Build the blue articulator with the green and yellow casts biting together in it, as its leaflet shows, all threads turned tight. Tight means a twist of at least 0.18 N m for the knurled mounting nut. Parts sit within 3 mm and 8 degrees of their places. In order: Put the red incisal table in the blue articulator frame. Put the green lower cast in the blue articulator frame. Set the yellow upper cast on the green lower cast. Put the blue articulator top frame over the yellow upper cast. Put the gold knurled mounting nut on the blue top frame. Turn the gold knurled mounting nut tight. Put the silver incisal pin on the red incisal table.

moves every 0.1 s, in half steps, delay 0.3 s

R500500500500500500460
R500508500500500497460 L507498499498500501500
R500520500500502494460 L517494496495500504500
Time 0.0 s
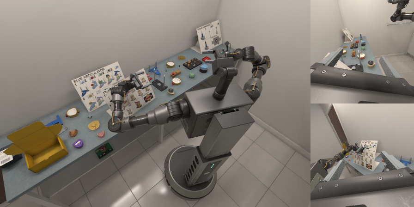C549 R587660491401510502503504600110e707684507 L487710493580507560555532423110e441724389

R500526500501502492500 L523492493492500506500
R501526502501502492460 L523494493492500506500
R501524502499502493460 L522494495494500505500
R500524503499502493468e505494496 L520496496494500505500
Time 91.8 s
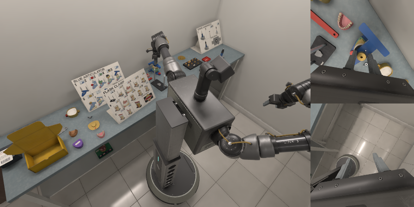C549 R681692407507591540599500483062e677631318 L502751597500600500507500600033e507655535

L502500499500380500500
L499500498498378501500
L500500500500378500500
L500500500500380500500
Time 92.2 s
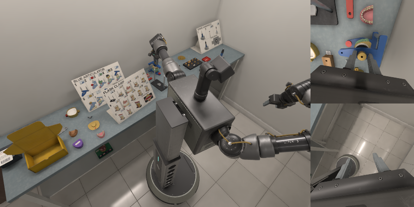C549 R681692407507591540599500483062e677631318 L502750597500600500439500579033e505659536

L500500500500380500500
L499500498500384500500
L499498498500412500500
L502500499499442498500
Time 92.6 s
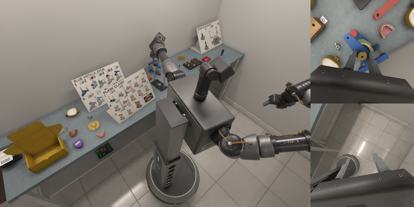C549 R681692407507591540599500483062e677631318 L502750597500600500400500497033e505666537

L500500500500472500500
L500500500500490500500
hold
L499498498500502500467
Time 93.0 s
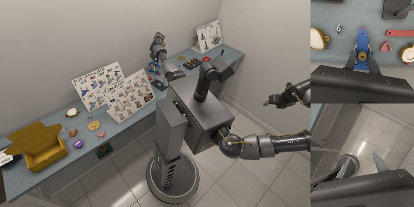C549 R681692407507591540599500483062e677631318 L502751597501600500416500445033e505668537

hold
L502500499500500500500
L500500500
L500500500500508500500
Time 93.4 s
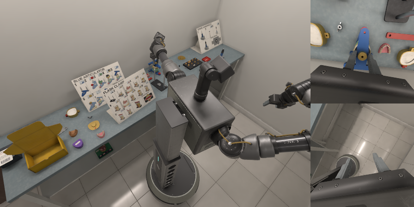C549 R681692407507591540599500483062e677631318 L502750597501600500417501444026e505668537

L500500500500546500500
L500500500500590500500
L500500500500614500500e497474497
L500500500500622500500
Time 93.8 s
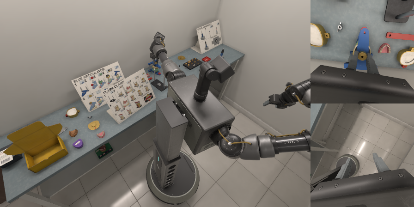C549 R681692407507591540599500483062e677631318 L502750597501600500415501448024e505668537

L500500500500624500500
L500500500500622500500
L500500500500622500500
L500500500500622500500
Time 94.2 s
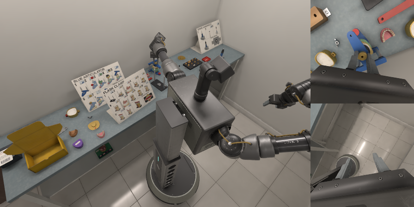C549 R681692407507591540599500483062e677631318 L502750597501600500402501521024e505663536

L498500501501622502500
L498500501501622502500
L498500501500622500500
L498500501500622500500
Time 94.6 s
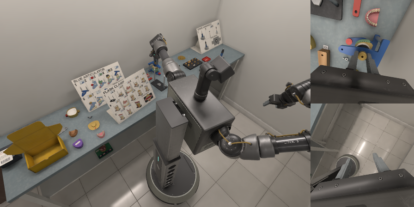C549 R681692407507591540599500483062e677631318 L502751597500600499450501587024e507657536

L500500503500620500500
L500500503500622500500
L500500503500622500500
L500500503503622500500
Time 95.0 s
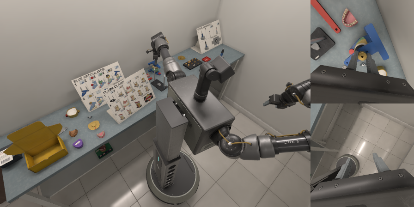C549 R681692407507591540599500483062e677631318 L502751597500600499530501595024e509652536

L500500503503622500500
L501500504502622499500
L500500506500622500500
L501500504500622500500
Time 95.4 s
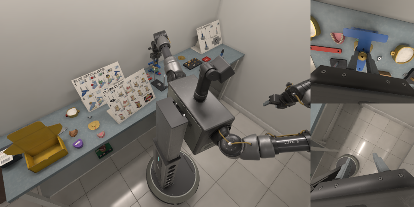C549 R681692407507591540599500483062e677631318 L502751596500600500591500541024e513649536

L501500504503622500500
L501500504502622499500
L501500504502622499500e528510508
L501500504500622500500
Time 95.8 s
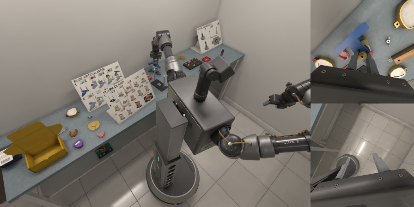C549 R681692407507591540599500483062e677631318 L502751597500600500592500461024e517649537

L501500504501622502500
L503500503500618500500
L501500502502590499500
L501500502502558499510
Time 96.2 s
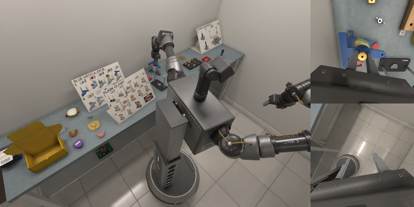C549 R681692407507591540599500483062e677631318 L502751597500600500533500405024e523651538

L501500502500528500509
L501500502500510500500
hold
hold
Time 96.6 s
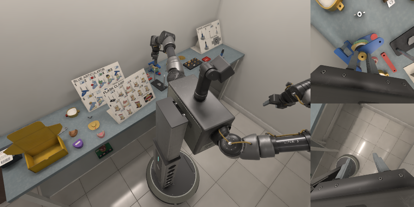C549 R681692407507591540599500483062e677631318 L502751597500600500478500403024e524653539

hold
hold
hold
L500498500500454500500
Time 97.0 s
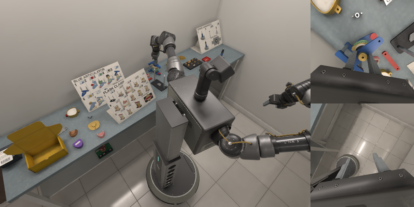C549 R681692407507591540599500483062e677631318 L502751597500600500476500403033e524653539

L500498500500408500500
L500500500500380500500
L499500498500378500500
L499500498500378500500
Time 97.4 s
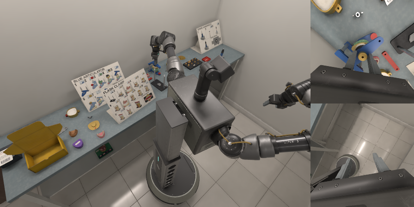C549 R681692407507591540599500483062e677631318 L502751597500600500494500400033e523652539

L502498499500378500500
L500500500500378500500
L500498500500378500500
L499500498498378501500
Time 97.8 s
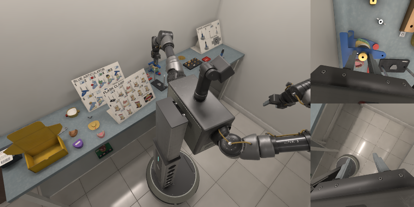C549 R681692407507591540599500483062e677631318 L502751597500600500570500429033e518649537

L502500499498378501500
L500500500500380503500
L500500500501378502500
L500500500500378500500
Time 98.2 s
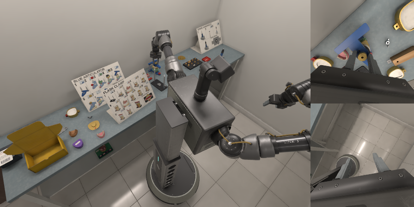C549 R681692407507591540599500483062e677631318 L502751597500600500600500504033e514649536

L500498500500378500500
L500500500500380500500
L499500498500380500500
L499500498500380500500e491518502
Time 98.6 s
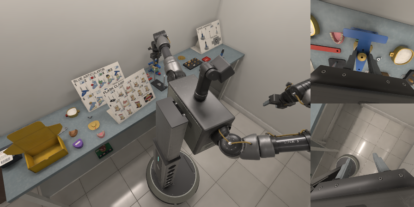C549 R681692407507591540599500483062e677631318 L502751597500600500564500577033e510652536

L500498500498380501500
L500500500498378501500
L502500499500376500500
L499500498500378500500
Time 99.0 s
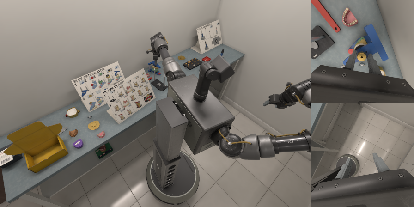C549 R681692407507591540599500483062e677631318 L502751597500600500487500599033e507656536

L499500498500380500500
L499500498500378500500
L502500499500380500500
L502500499500380500500
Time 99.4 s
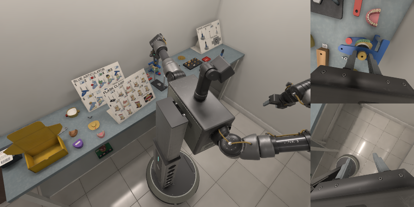C549 R681692407507591540599500483062e677631318 L502751597500600500417500556033e505662536

L499500498500384500500
L500498500500410500500
L500500500500442500500
L500500500500474500500
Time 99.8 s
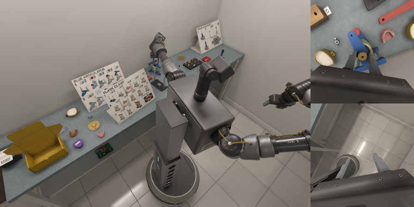C549 R681692407507591540599500483062e677631318 L502751597500600500403500477033e505667536

L500500500500490500500
L500498500
L500498500500500500467
hold
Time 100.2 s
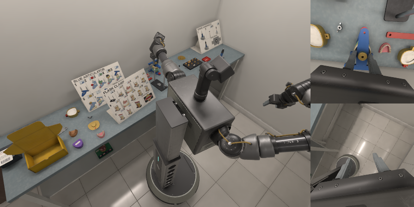C549 R681692407507591540599500483062e677631318 L502751597500600500417500444033e505668537

hold
hold
hold
hold
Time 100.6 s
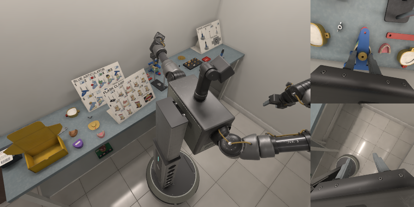C549 R681692407507591540599500483062e677631318 L502751597500600500417500444025e505668537

L500500500500508500500
L500500500500548500500
L500500500500590500500
L500500500500616500500
L500500500500620500500
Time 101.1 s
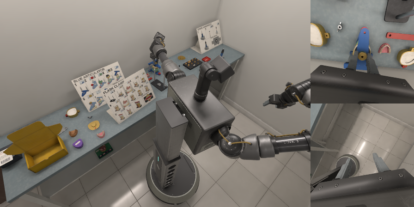C549 R681692407507591540599500483062e677631318 L502751597501600500415501447025e505667537

L500500500500622500500
L500500500500622500500
L500500500500622500500e505464496
L500500500501622502500
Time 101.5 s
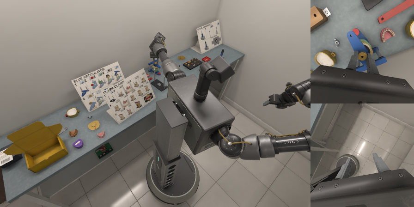C549 R681692407507591540599500483062e677631318 L502751597501600500402501521025e505664536

L500500500501622502500
L500498500500624500500
L498498501500622500500
L498498501500622500500
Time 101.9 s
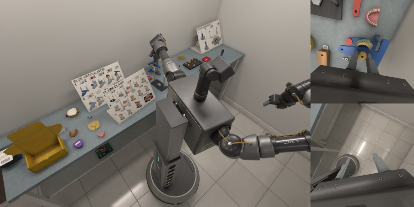C549 R681692407507591540599500483062e677631318 L502751597500600500450500587025e506657536

L500498503501620502500
L500498503501622502500
L500498503502622499500
L500498503502622499500
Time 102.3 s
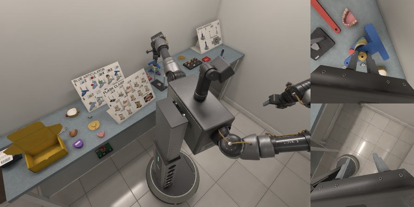C549 R681692407507591540599500483062e677631318 L502751597500600499530501595025e509652536

L500498503502622499500
L500498503503622500500
L501498504503622500500
L501498504503622500500
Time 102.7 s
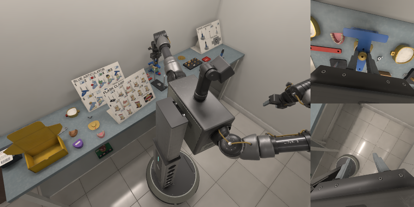C549 R681692407507591540599500483062e677631318 L502751597500600499591500541025e513649536

L501498504500622500500
L500498503500620500500
L501498502500622500500
L501498502502622499500
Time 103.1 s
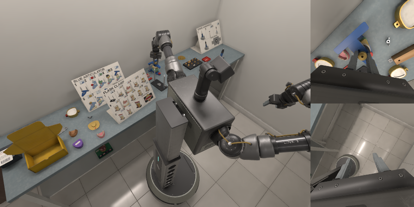C549 R681692407507591540599500483062e677631318 L502751597500600500592500460025e518649537

L501498502502624499500
L501498502500616500500
L500498500500590500500
L500498500500558500510
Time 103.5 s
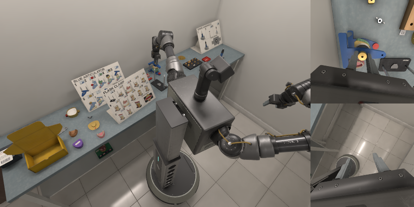C549 R681692407507591540599500483062e677631318 L502751597500600500532500405025e522650538

L500498500500528500508
hold
hold
hold
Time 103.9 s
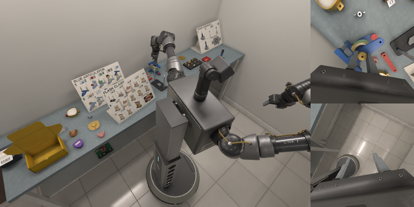C549 R681692407507591540599500483062e677631318 L502751597500600500478500403025e524653539

hold
hold
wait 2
L499500498
hold
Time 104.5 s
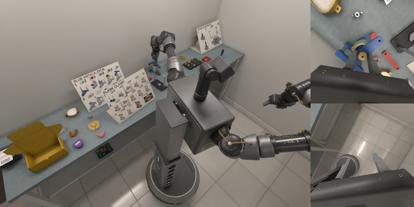C549 R681692407507591540599500483062e677631318 L502751597500600500476500403033e524653539

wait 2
L500498500500454500500
L500498500502406499500
L502498499502380499500e488486495
L500498497500378500500
L499498498498378501500
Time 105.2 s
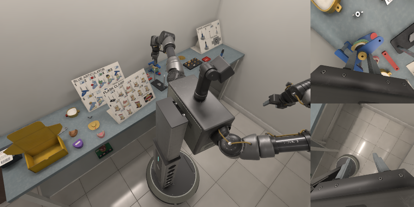C549 R681692407507591540599500483062e677631318 L502751597500600500495500400033e522651538

L500500500500380500500
L500500500500380500500
L500498500500378500500
L500498500500378500500
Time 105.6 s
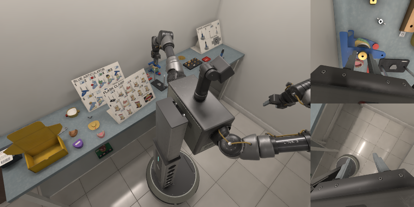C549 R681692407507591540599500483062e676631318 L502750597500600500570500428033e519649537

L500500500500378500500
L500500500500378500500
L500498500498380501500
L500498500498378501500
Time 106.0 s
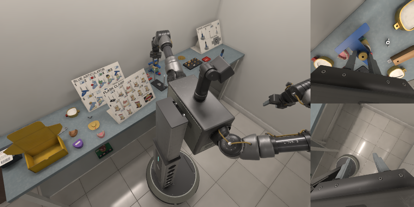C549 R681692407507591540599500483062e676631318 L502750597500600500600500504033e514649536

L499498498498378501500
L500500497501380502500
L499500498501380502500
L500500500500378500500
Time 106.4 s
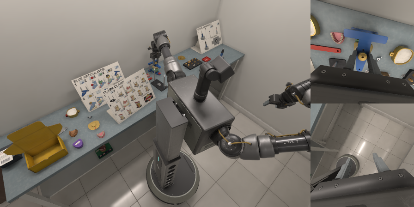C549 R681692407507591540599500483062e676631318 L502750597500600500564500577033e510651535

L500498500499378498500
L502500499500378500500
L500500500498380501500
L499500498498378501500e498524504
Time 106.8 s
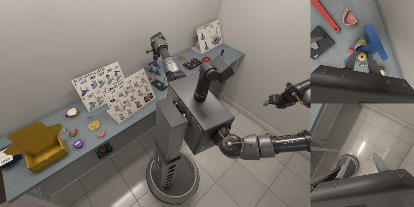C549 R681692407507591540599500483062e676631318 L502750597500600500486500599033e506656535

L499498498500376500500
L502498499500378500500
L502498499500380500500
L499500498500378500500
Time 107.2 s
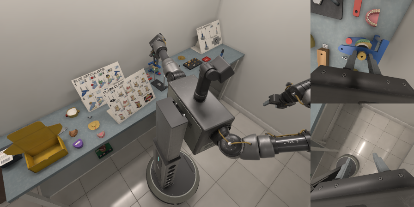C549 R681692407507591540599500483062e677631318 L502750597500600500417500556033e505661536

L500500500500382500500e498512501
L500500500500410500500
L499498498500442500500
L499498498500472500500
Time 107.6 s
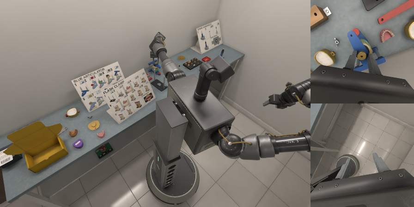C549 R681692407507591540599500483062e677631318 L502750597500600500403500477033e505666536

hold
L500500500
L502500499500500500485
hold
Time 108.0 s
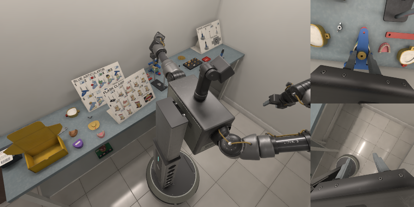C549 R681692407507591540599500483062e677631318 L501750597500600500417500444033e505666536

hold
L500500500
hold
hold
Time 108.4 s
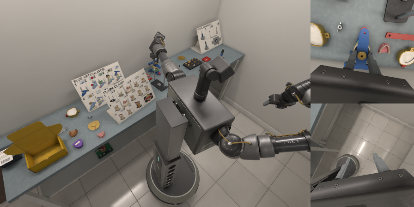C549 R681692407507591540599500483062e677631318 L502750597500600500417500444025e505666536

L500500500500508500500
L500500500500544500500
L500502500500584500500
L500502500500608500500
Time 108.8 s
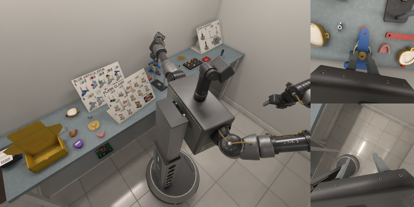C549 R681692407507591540599500483062e677631318 L502750597500600500417500444025e505666536

L500502500500614500500
L500502500500614500500
L500502500500614500500
L500502500500614500500
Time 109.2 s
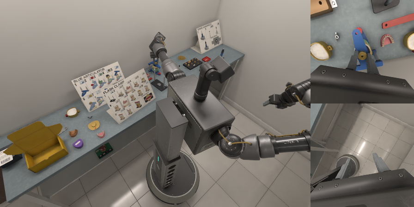C549 R681692407507591540599500483062e677631318 L502750597500600500400500497025e505663536

L498504501500614500500
L498504501500616500500
L497504500501616502500
L498504501501614502500
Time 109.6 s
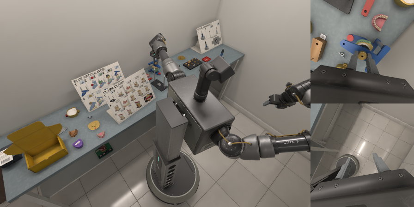C549 R681692407507591540599500483062e677631318 L502750597501600500421501561025e505659536

L498504501498614501500
L498506501498614501500
L498506501500614500500
L498506501500616500500
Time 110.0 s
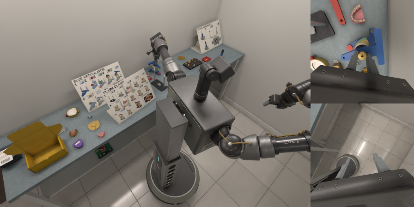C549 R681692407507591540599500483062e677631318 L502750597500600500497500600025e508654535

L498506501500616500500
L498506501500616500500
L498506501500614500500
L498506501500616500500
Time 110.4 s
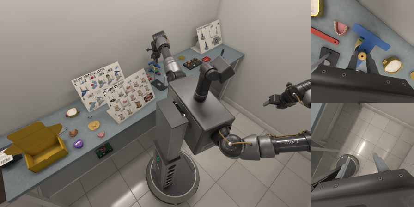C549 R681692407507591540599500483062e677631318 L502750597500600500568500573025e511650536

L498506501500614500500
L498508501500614500500
L498508501501614502500e532506510
L498508501501618502500e527510511
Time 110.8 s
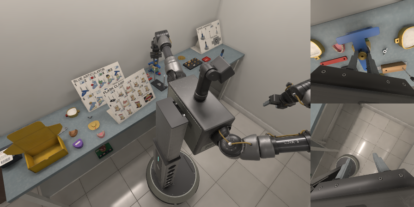C549 R681692407507591540599500483062e677631318 L502750597500600500600500503025e515649536

L498508501500618500500e528514508
L500508503500618500500e519516507
L498508501500614500500
L498508501500604500500
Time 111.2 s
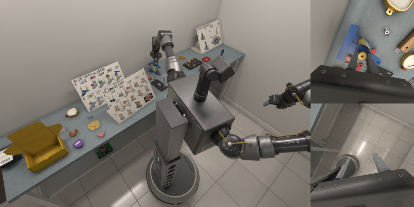C549 R681692407507591540599500483062e677631318 L502750597500600501573501431025e520649538

L498508501500588500500
L501508502500564500490
L501506502500538500500
L501504502500516500500
